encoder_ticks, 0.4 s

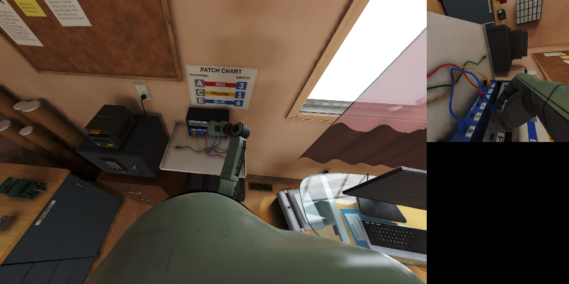R joints 32 18 97 48 -81 -110, 679 -189 140, 69 -21 -69, 33 94 4, 1, tips 20 42 148, 21 71 150, 8 54 76, -13 52 67. Torso joints 785. Head -15 54. Camera 101 -19 826, 57 -16 -81, -26 -96 0
2416,2256,3155,2597,1124,792,1,20,42,148,21,71,150,8,54,76,-13,52,67,785,1875,2660

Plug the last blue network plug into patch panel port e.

2414,2276,3123,2597,1133,785,0,22,52,145,22,62,147,8,54,76,-13,52,67,785,1875,2660
